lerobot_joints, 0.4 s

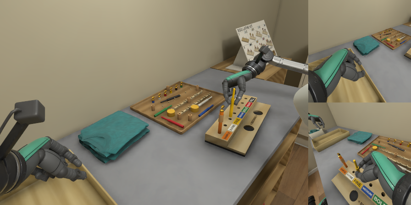R joints 109 86 -70 112 134 -62 16, 501 -220 116, -27 67 -69, 93 38 0, 1, tips 15 35 124, 16 57 125, 7 45 63, -10 42 56, -22 41 51. L joints 125 63 -71 64 121 -88 2, 615 342 191, -19 -54 -82, -94 35 -1, 11, tips 15 -28 125, 15 -65 125, 6 -44 74, -10 -40 66, -22 -39 60. Torso joints 72. Base. Camera 297 456 489, 58 -66 -48, -77 -63 -7
{"right_j1.pos": 109.0, "right_j2.pos": 86.4, "right_j3.pos": -69.6, "right_j4.pos": 111.6, "right_j5.pos": 133.6, "right_j6.pos": -62.2, "right_j7.pos": 15.9, "right_grip.pos": 1, "right_thumb_x.pos": 15.2, "right_thumb_y.pos": 34.9, "right_thumb_z.pos": 123.7, "right_index_x.pos": 15.9, "right_index_y.pos": 57.4, "right_index_z.pos": 124.9, "right_middle_x.pos": 6.7, "right_middle_y.pos": 45.1, "right_middle_z.pos": 63.0, "right_ring_x.pos": -10.4, "right_ring_y.pos": 42.2, "right_ring_z.pos": 56.1, "right_little_x.pos": -21.6, "right_little_y.pos": 41.0, "right_little_z.pos": 51.3, "left_j1.pos": 124.9, "left_j2.pos": 62.6, "left_j3.pos": -70.7, "left_j4.pos": 64.2, "left_j5.pos": 121.0, "left_j6.pos": -87.9, "left_j7.pos": 2.1, "left_grip.pos": 12, "left_thumb_x.pos": 15.4, "left_thumb_y.pos": -28.2, "left_thumb_z.pos": 124.7, "left_index_x.pos": 15.1, "left_index_y.pos": -65.0, "left_index_z.pos": 125.1, "left_middle_x.pos": 6.3, "left_middle_y.pos": -43.6, "left_middle_z.pos": 74.2, "left_ring_x.pos": -9.9, "left_ring_y.pos": -40.2, "left_ring_z.pos": 65.8, "left_little_x.pos": -21.6, "left_little_y.pos": -39.1, "left_little_z.pos": 59.7, "t1.pos": 72.3, "forward.pos": 0.0, "left.pos": 0.0, "turn_left.pos": 0.0}

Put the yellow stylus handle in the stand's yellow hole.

{"right_j1.pos": 108.5, "right_j2.pos": 86.8, "right_j3.pos": -69.8, "right_j4.pos": 111.9, "right_j5.pos": 133.7, "right_j6.pos": -61.6, "right_j7.pos": 15.3, "right_grip.pos": 0, "right_thumb_x.pos": 16.1, "right_thumb_y.pos": 42.4, "right_thumb_z.pos": 121.5, "right_index_x.pos": 16.8, "right_index_y.pos": 49.8, "right_index_z.pos": 122.0, "right_middle_x.pos": 6.6, "right_middle_y.pos": 45.2, "right_middle_z.pos": 63.0, "right_ring_x.pos": -10.6, "right_ring_y.pos": 42.5, "right_ring_z.pos": 55.7, "right_little_x.pos": -20.7, "right_little_y.pos": 40.2, "right_little_z.pos": 52.1, "left_j1.pos": 124.9, "left_j2.pos": 62.6, "left_j3.pos": -70.7, "left_j4.pos": 64.3, "left_j5.pos": 121.0, "left_j6.pos": -87.9, "left_j7.pos": 2.1, "left_grip.pos": 11, "left_thumb_x.pos": 15.5, "left_thumb_y.pos": -28.0, "left_thumb_z.pos": 124.9, "left_index_x.pos": 15.4, "left_index_y.pos": -65.2, "left_index_z.pos": 125.8, "left_middle_x.pos": 6.2, "left_middle_y.pos": -43.5, "left_middle_z.pos": 74.2, "left_ring_x.pos": -10.0, "left_ring_y.pos": -40.2, "left_ring_z.pos": 65.9, "left_little_x.pos": -21.4, "left_little_y.pos": -39.1, "left_little_z.pos": 59.8, "t1.pos": 72.3, "forward.pos": 0.0, "left.pos": 0.0, "turn_left.pos": 0.0}
